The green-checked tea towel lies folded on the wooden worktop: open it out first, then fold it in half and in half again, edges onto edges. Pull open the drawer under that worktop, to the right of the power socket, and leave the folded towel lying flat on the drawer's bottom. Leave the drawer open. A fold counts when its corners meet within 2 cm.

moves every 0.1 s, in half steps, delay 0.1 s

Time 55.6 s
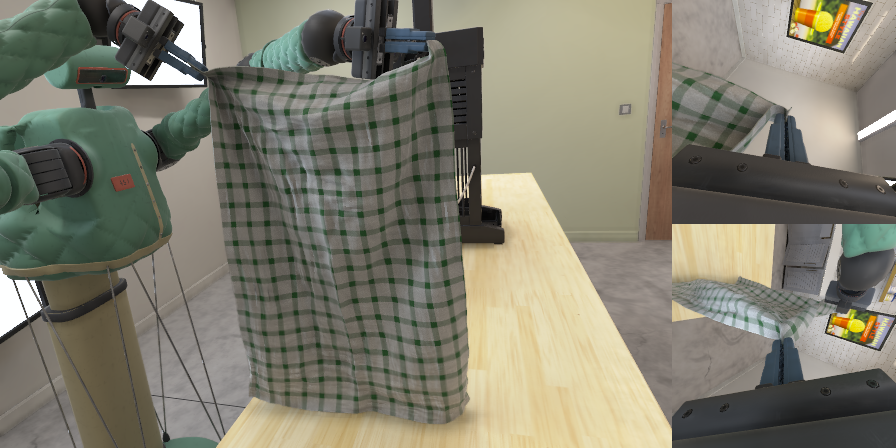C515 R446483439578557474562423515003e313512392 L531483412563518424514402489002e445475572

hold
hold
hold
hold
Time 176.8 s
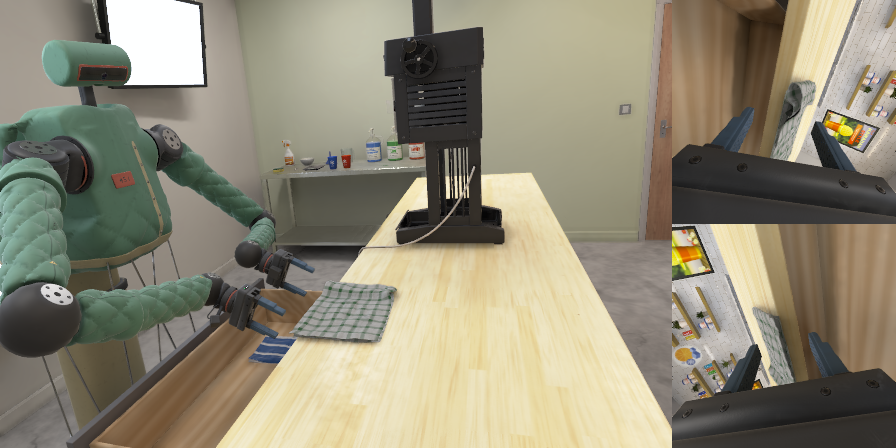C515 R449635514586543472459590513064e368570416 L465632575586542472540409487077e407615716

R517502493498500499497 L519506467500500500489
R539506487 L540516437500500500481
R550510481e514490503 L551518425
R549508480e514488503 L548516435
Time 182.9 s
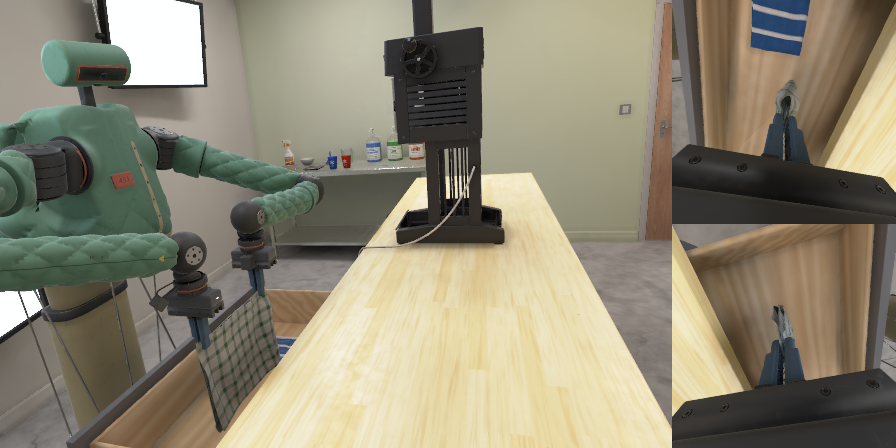C515 R413621470500600500405500531004e319533392 L434620534499600500595501469005e465573656

hold
hold
hold
L498498504
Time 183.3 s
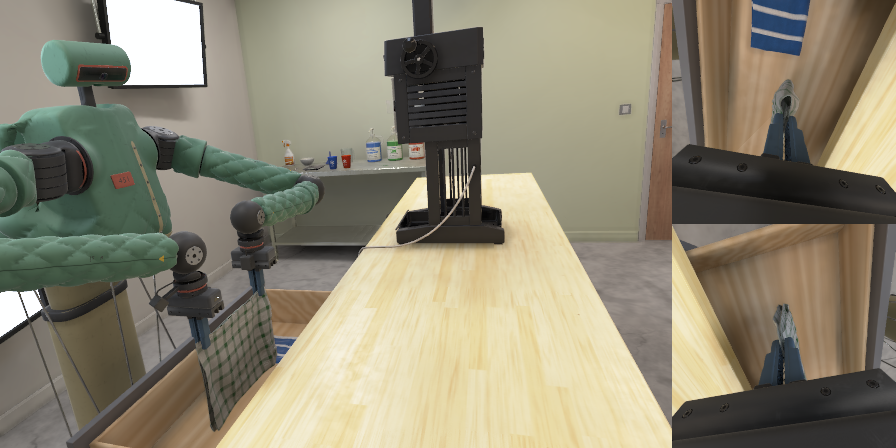C515 R413621470500600500405500531004e319533392 L434620534499600500595501469005e465573656

R517502493 L517504498
R550514483 L549514488
R575522474e563512508 L576522479
R585526472e570508510 L586526475
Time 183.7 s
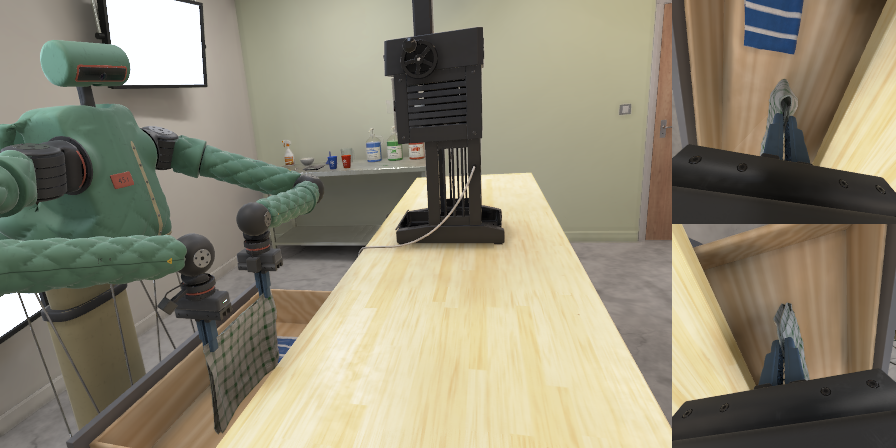C515 R420623468500600501405500531004e323533393 L440622532499600500595501469005e465573656

R586526470 L586526475
R583524471 L585524477
R545530483499500497500 L549530489499500497500
R484544505498500495500 L486544509498500495500
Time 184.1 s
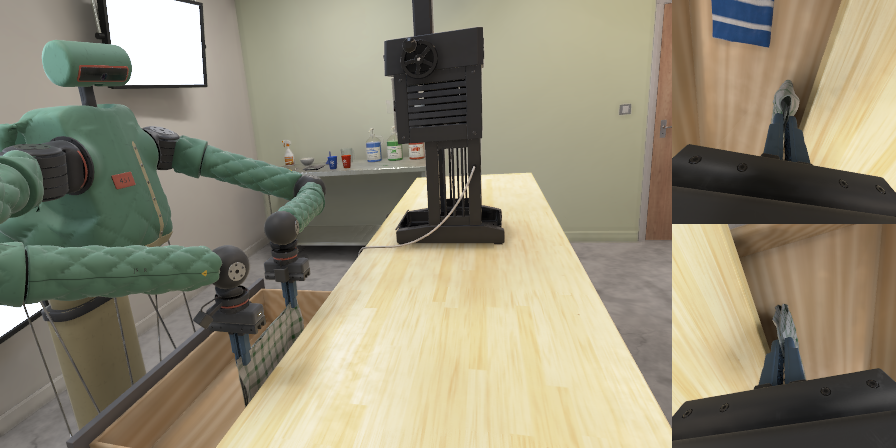C515 R437629463500600501405499531004e335535395 L457628526499600500595501469005e465573653

R436556518497500494500 L438556524497500492500e485532508
R419560525495500493500 L419560530498500490500
R419566525497500494500 L422566529499500493500
R423574525497500496500 L426576529
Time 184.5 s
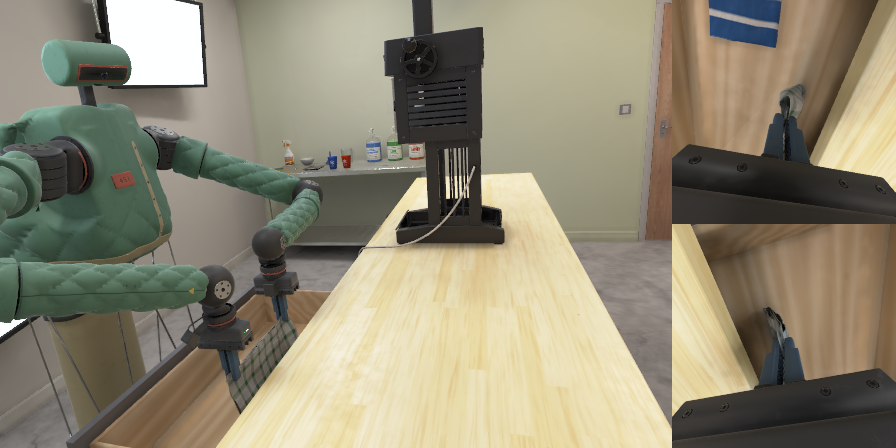C515 R426641466505600499405505531004e331539395 L446640530505600499595495469005e463578655

R429580524e488524501 L431580527501500498500
R429584524498500499500 L431584529499500497500
R430582522 L431582527
R427580523499500497500 L429582528499500497500
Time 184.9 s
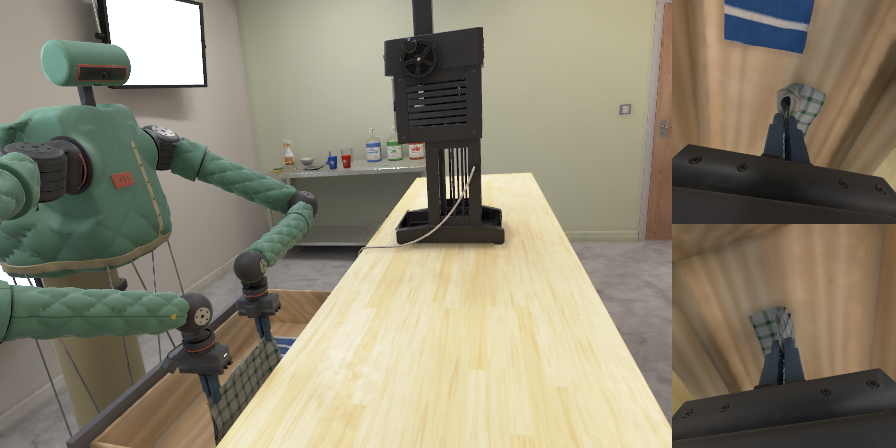C515 R412657471506600498405507531004e327544395 L432657535506600498595493469005e457588658

R427576523498500499500 L430578526501500498500
R431572520499500502500 L432574525502500501500e473542499
R438566519501500507500 L440566523504500509500e477536497
R443560518503500515500 L446558521506500514500e479532498
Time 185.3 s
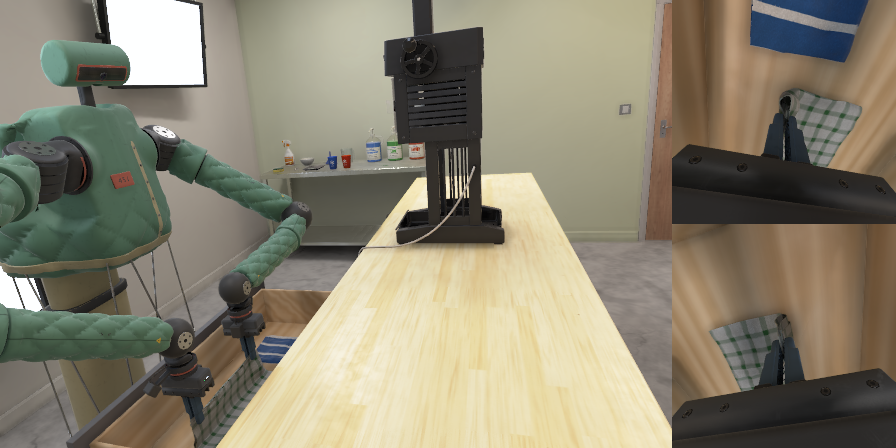C515 R398673475506600499405506531004e324551396 L418673539506600498595494469005e451598660

R451550515505500521500 L451550520506500519500
R454544514506500523500 L454546519507500522500
R462532512506500519500e526512507 L464534517506500519500
R478514507 L481514510504500509500
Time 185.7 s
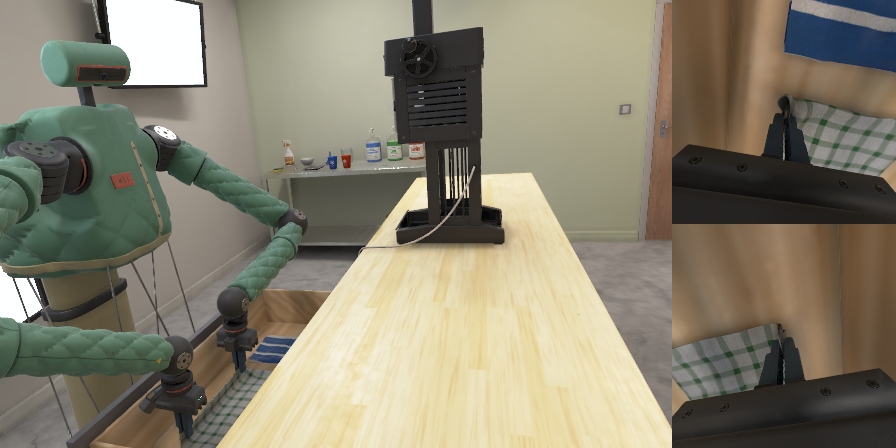C515 R388684478493600503405492531004e326556397 L409683542492600502595508469005e446605660

hold
hold
L497504505502500501500
R496500500499500502516 L497504505502500501515
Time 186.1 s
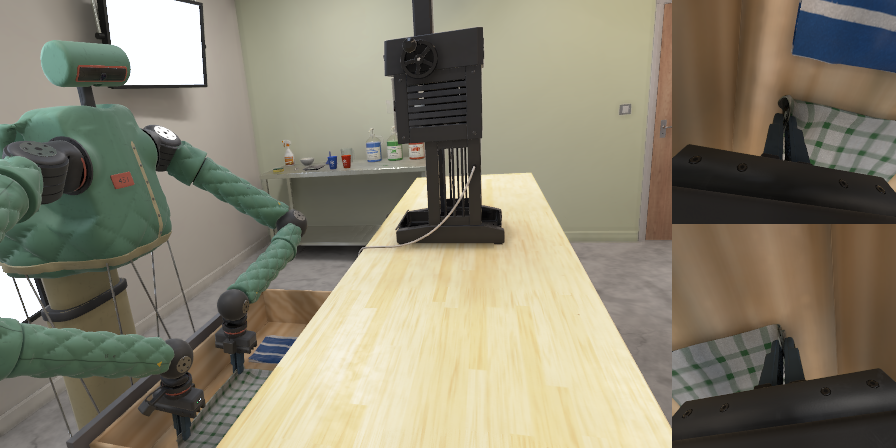C515 R387684479491600504405490531005e327556397 L407684542490599503595510469005e445606660

R496502500 L497506505
R493502501500500504500 L493508505502500505500
R483498507503500515500 L483502507505500516500
R475490509508500524500 L475492509508500523503
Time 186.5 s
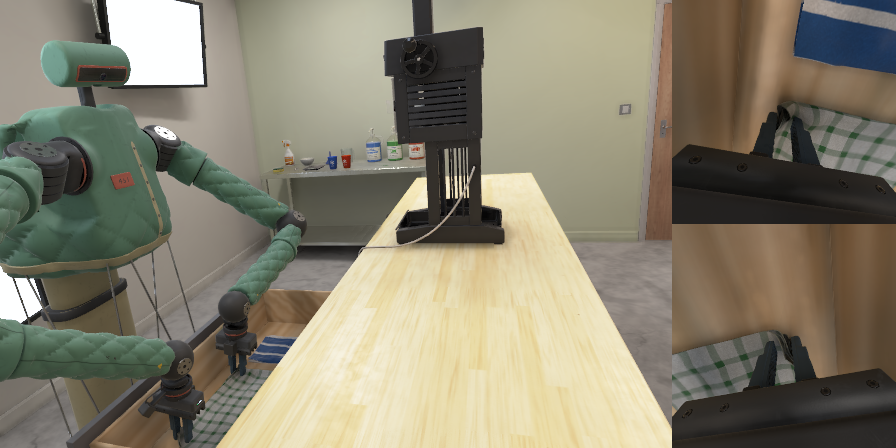C515 R386685479488599504406488531021e328557398 L407685543487599504594513469020e445606661

R479470509506500519500 L480470508507500517500
R493450505503500508508 L494448503503500508506
R504430500500500500500 L504428500500500500500
R514420496498500495518 L515418497498500495510
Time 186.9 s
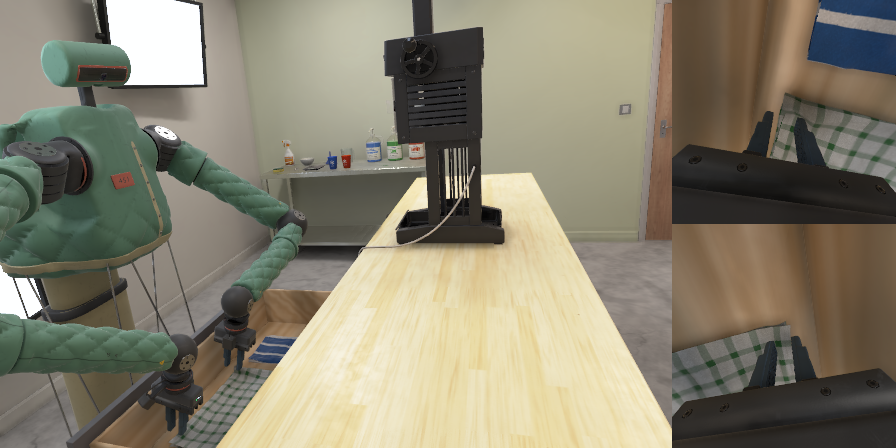C515 R384678480478597508408477530021e328555397 L404678544477597508592524470029e445605661

R524408492496500491500 L526408493496500491500e533456493
R534402491495500488529 L532402490495500488510e537448490
R537400490496500486500 L537398490496500486500
R537400490496500486510 L538400488496500486511
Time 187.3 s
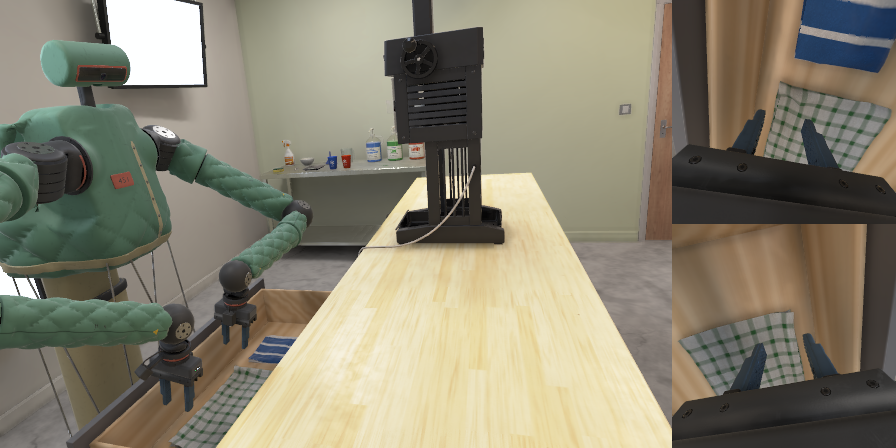C515 R390659478485599505406484531050e322547394 L410659542485599505594516470049e452597661

R537400490494500486500e486460493 L537400490495500484500
R537398490494500486511 L536398487495500484510
R537398490496500486500 L537398490496500486500
R531410492496500486500 L532410490497500489500
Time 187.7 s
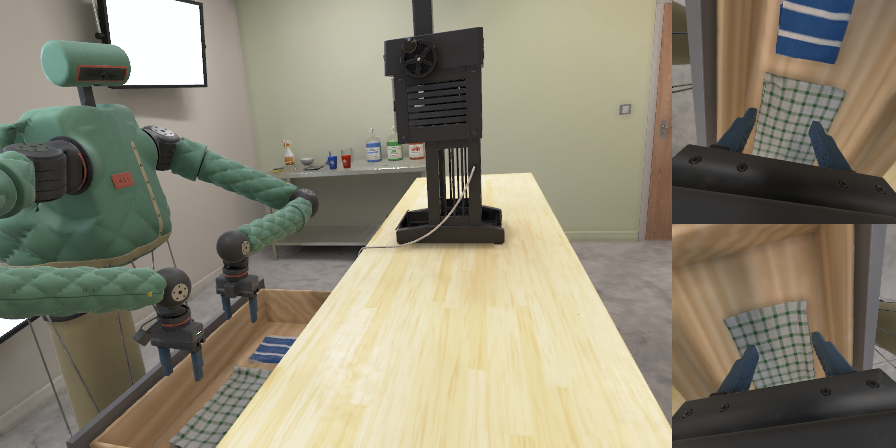C515 R398638475495600502405495531071e317538393 L418638539495600502595505469070e458586659

R520444497 L518446496497500492500
hold
hold
L499498502
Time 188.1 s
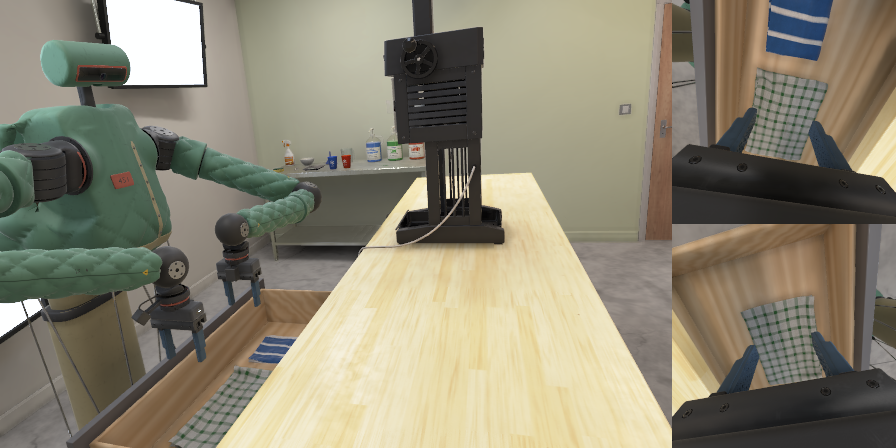C515 R401629474500600500405500531071e314534392 L422629538500600500595500469070e462580657

hold
hold
R500498504 L500498504
hold
hold
